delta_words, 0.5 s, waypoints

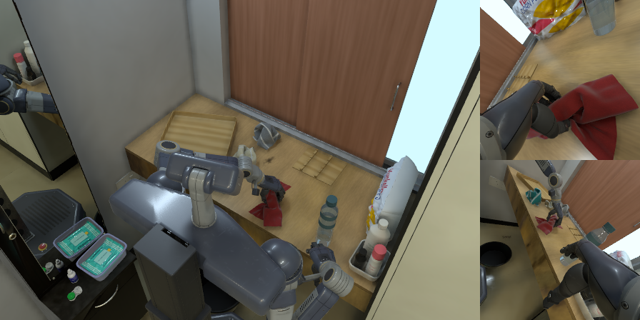R 232 1303 758, -3 98 21, -11 -21 97, 96, tips 15 -12 123, 21 105 125, 4 106 125, -13 107 122, -28 104 102. L 115 1421 1144, 0 100 0, -99 0 -15, 38, tips 15 -21 124, 21 -74 125, 4 -74 125, -12 -68 122, -27 -71 109. Base. Camera 2235, -1 72 70, 100 1 0

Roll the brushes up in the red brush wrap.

R right 0 tipaway 0t500500500i500501500m500500500r500500500l500500500 L left 3 near 1 ccw 16 close 1t500500500i500501500m500500500r500500500l500500500 B500500501
